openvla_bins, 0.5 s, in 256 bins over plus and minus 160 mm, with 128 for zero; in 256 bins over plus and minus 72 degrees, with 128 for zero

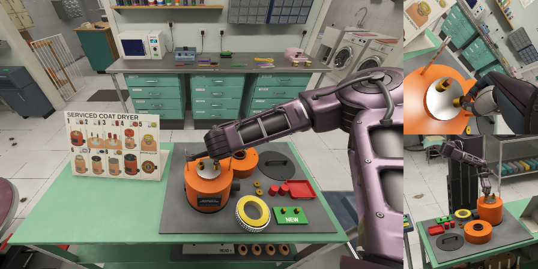R 53 90 557, 14 74 65, -1 -66 75, 1, tips 13 29 104, 15 50 106, 5 37 58, -8 33 52, -17 33 47. Base. Camera 652, 0 -75 -66

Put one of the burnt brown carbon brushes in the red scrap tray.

131 85 90 128 128 128 0 128 128 128 128 127 128 128 128 125 128 128 126 128 128 126 128 128 128
